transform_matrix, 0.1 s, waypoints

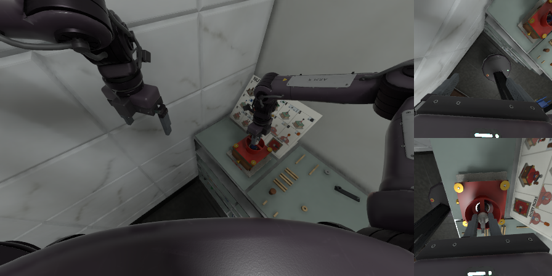R 503 -253 178, -11 -8 -99, 60 -80 0, 23. L 394 149 441, 0 0 -100, -34 -94 0, 110. Base. Camera 129 -3 744, 57 -2 -82, -4 -100 0
right matrix: 0.791 0.602 -0.112 0.503 0.596 -0.799 -0.081 -0.253 -0.139 -0.003 -0.990 0.178; gripper: 0.023
left matrix: 0.940 -0.340 -0.004 0.394 -0.340 -0.940 0.002 0.149 -0.004 0.000 -1.000 0.441; gripper: 0.110
base: 0.000 0.000 0.000

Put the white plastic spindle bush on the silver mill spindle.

right matrix: 0.796 0.594 -0.115 0.503 0.588 -0.804 -0.086 -0.253 -0.144 0.001 -0.990 0.176; gripper: 0.000
left matrix: 0.944 -0.331 -0.003 0.394 -0.331 -0.944 0.002 0.149 -0.003 -0.001 -1.000 0.440
base: 0.000 -0.001 0.000
